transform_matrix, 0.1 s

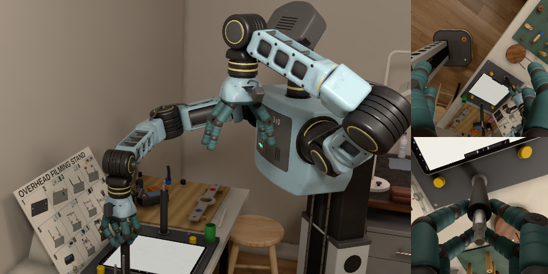R 519 -42 157, 0 0 -100, -63 77 0, 17, tips 18 -17 130, 19 17 130, -19 5 126, -19 -5 126. L 312 235 512, 0 0 -100, 100 0 0, 112, tips 19 66 131, 19 -66 131, -19 -66 131, -19 66 131. Base. Camera 695 1155 820, -31 -91 -29, -95 31 4
right matrix: -0.774 -0.633 -0.001 0.519 -0.633 0.774 0.000 -0.042 0.001 0.001 -1.000 0.157; gripper: 0.017; thumb: 0.018 -0.017 0.130; index: 0.019 0.017 0.130; middle: -0.019 0.005 0.126; ring: -0.019 -0.005 0.126
left matrix: 0.000 1.000 -0.002 0.312 1.000 0.000 -0.003 0.235 -0.003 -0.002 -1.000 0.512; gripper: 0.112; thumb: 0.019 0.066 0.131; index: 0.019 -0.066 0.131; middle: -0.019 -0.066 0.131; ring: -0.019 0.066 0.131
base: 0.000 0.000 0.000

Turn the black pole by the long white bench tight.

right matrix: -0.996 -0.091 0.006 0.523 -0.091 0.996 0.004 -0.051 -0.006 0.003 -1.000 0.157; gripper: 0.002; thumb: 0.018 0.011 0.116; index: 0.019 -0.024 0.103; middle: -0.019 -0.020 0.108; ring: -0.019 0.020 0.108
left matrix: 0.000 1.000 -0.002 0.312 1.000 0.000 -0.002 0.236 -0.002 -0.002 -1.000 0.512
